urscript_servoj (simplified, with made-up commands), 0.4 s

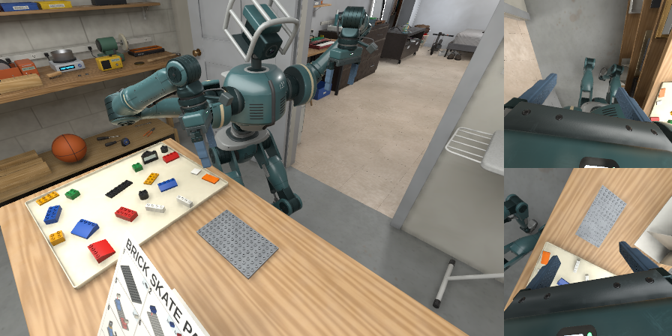R joints 147 76 -112 108 -68 104 -26, 375 -367 259, 20 10 -97, 85 -50 13, 110. L joints -18 135 62 111 -37 100 -122, 296 192 321, 0 0 -100, 0 -100 0, 110. Torso joints 267. Base. Camera 913 -559 626, -68 41 -60, 52 85 0
right: servoj([2.5710, 1.3205, -1.9630, 1.8823, -1.1838, 1.8191, -0.4456])
right: rq_move(0)
left: servoj([-0.3139, 2.3637, 1.0795, 1.9323, -0.6380, 1.7460, -2.1269])
left: rq_move(0)
set_torso([0.267])
set_base([0.000, 0.000, 0.0000])

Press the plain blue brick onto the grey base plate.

right: servoj([2.6013, 1.4147, -2.0590, 1.6637, -1.3118, 1.7895, -0.1469])
left: servoj([-0.3141, 2.3651, 1.0796, 1.9319, -0.6379, 1.7461, -2.1267])
set_base([0.000, 0.000, 0.0001])
